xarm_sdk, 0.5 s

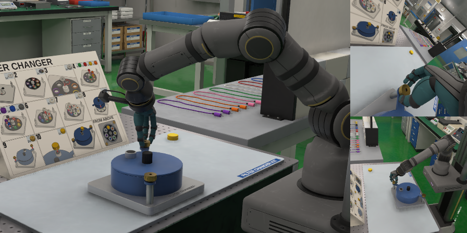R 502 133 101, 0 1 -100, 30 -95 -1, 27, tips 10 19 104, 21 58 105, 5 60 106. Base. Camera -423 1173 537, 60 -76 -26, -77 -63 4
arm.set_servo_cartesian([501.6, 132.8, 100.7, -179.7, 0.0, 17.6])
arm.set_gripper_position(285)
arm.move_thumb(9.6, 19.4, 104.0)
arm.move_index(20.9, 57.7, 105.0)
arm.move_middle(5.5, 60.4, 105.7)
base.move(0.0, 0.0, 0.0)

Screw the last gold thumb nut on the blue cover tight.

arm.set_servo_cartesian([500.0, 134.1, 100.7, -179.8, -0.3, 82.3])
arm.set_gripper_position(359)
arm.move_thumb(11.8, 15.4, 104.3)
arm.move_index(19.9, 61.7, 105.0)
arm.move_middle(5.4, 63.3, 105.6)
base.move(0.1, -0.1, 0.0)
